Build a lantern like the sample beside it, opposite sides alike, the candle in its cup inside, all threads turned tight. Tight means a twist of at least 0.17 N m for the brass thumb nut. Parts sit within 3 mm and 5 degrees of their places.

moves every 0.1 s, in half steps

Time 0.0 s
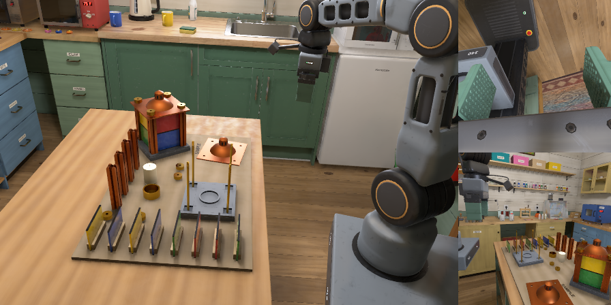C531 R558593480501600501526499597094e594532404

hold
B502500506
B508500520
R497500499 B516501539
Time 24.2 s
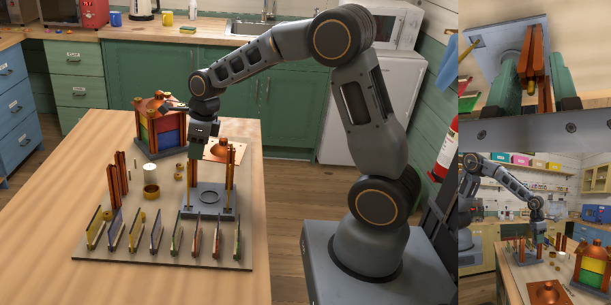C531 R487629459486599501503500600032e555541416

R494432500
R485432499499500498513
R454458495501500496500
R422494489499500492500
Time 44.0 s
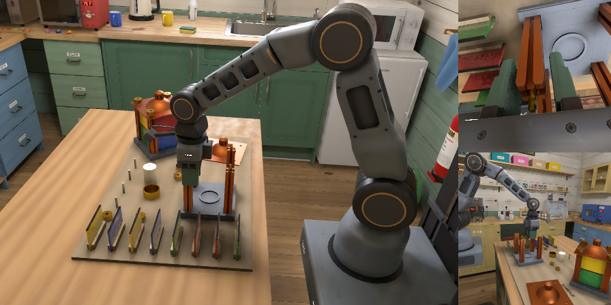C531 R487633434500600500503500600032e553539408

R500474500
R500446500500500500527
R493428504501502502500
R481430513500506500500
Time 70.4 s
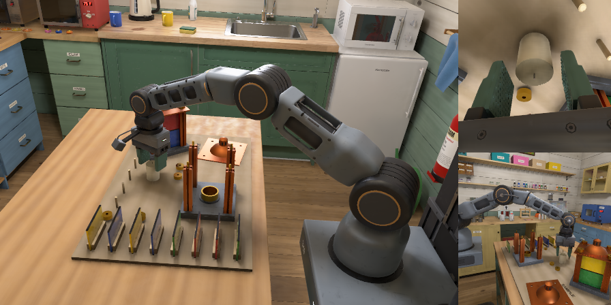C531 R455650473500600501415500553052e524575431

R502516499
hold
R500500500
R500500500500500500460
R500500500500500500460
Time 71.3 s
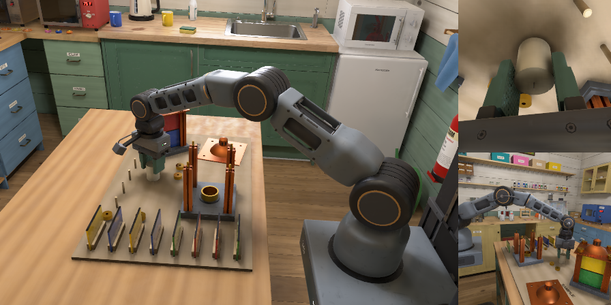C531 R456653473500600501415500553036e524576432

hold
hold
R500476500
R502448499
R509426495500494500500
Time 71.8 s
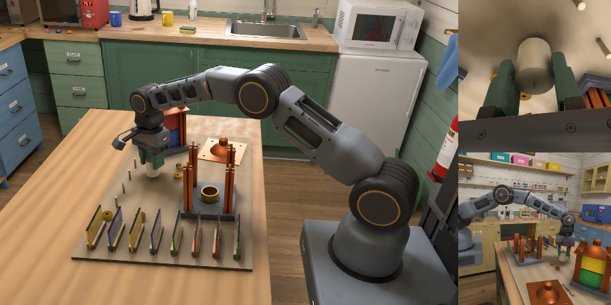C531 R456647473500600501415500553036e525574431

R518416490500486500500
R523406488500482500500
R527400486500480500500
R530398483499478498500
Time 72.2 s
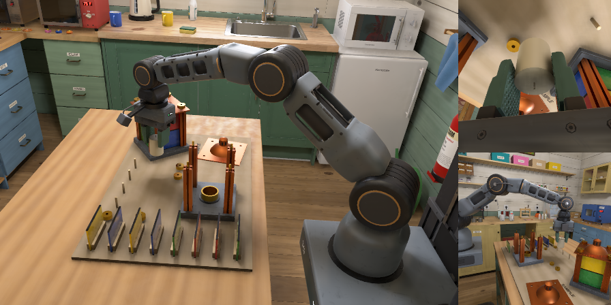C531 R461627471500600501409499542036e532562427

R537404479499478498500
R554418471500476500500
R570440463500476500500
R584466454500476500500
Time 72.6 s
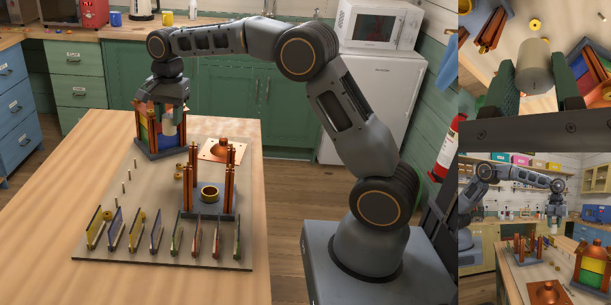C531 R472609464500600501403499525036e544548420

R593488449499478498500
R593502451499480498500
R588508455499480498500
R568510464499484498500
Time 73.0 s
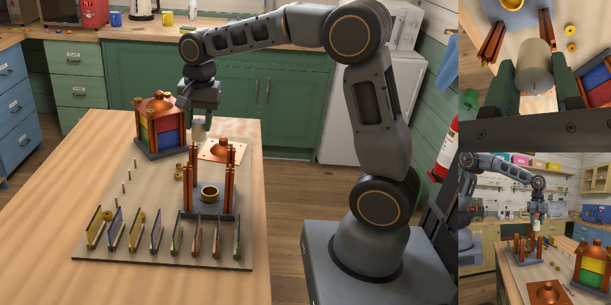C531 R492609454500600501400500508036e561537410

R547508476499490498500
R521504488
R508502497498498501500
R500500500
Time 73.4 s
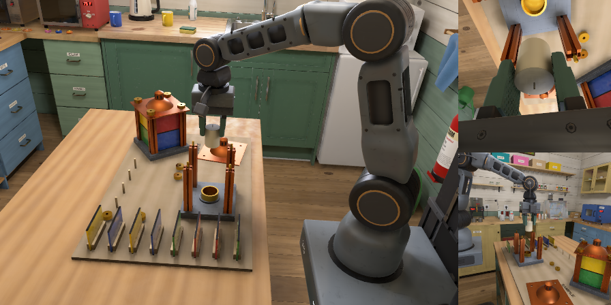C531 R499610450500600501400500503036e566535407

R498500501500500500500
hold
R499502498
R499516485
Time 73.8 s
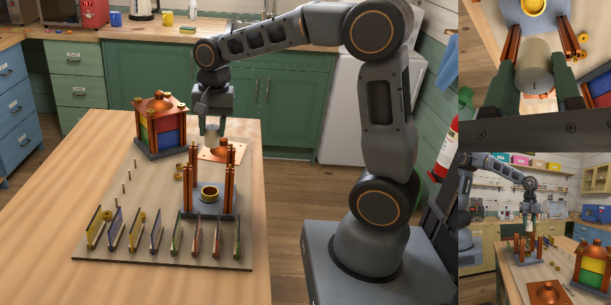C531 R498610450500600501400500503036e566535407

R498534475
R498556482
R498572494
R500580500
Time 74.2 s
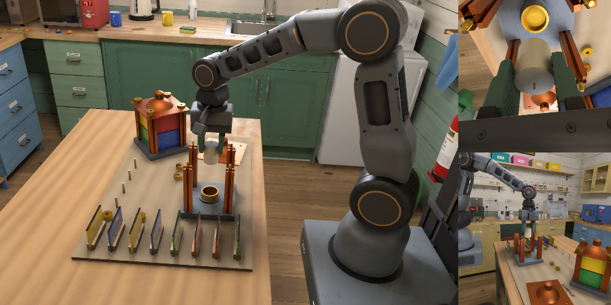C531 R498622447500600501400500503036e563536408

R502580499
R502576499
R500568500
R500548500
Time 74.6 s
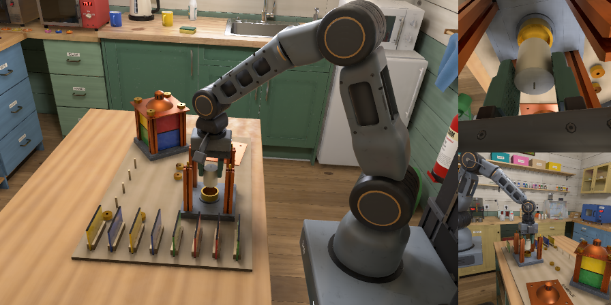C531 R498638447500600501400500503036e556539412

R500528500
R500518500
R500514500
hold
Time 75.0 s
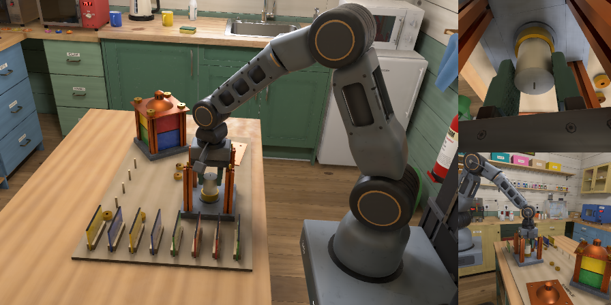C531 R498644447500600501400500503036e554540413

hold
hold
hold
R500506500
R500514500
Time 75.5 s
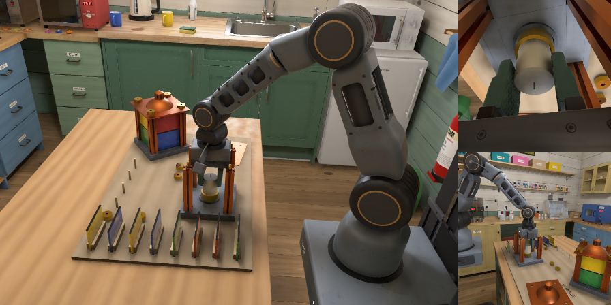C531 R498644447500600501400500503036e554541413

R500516500
R500512500
R500506500
hold
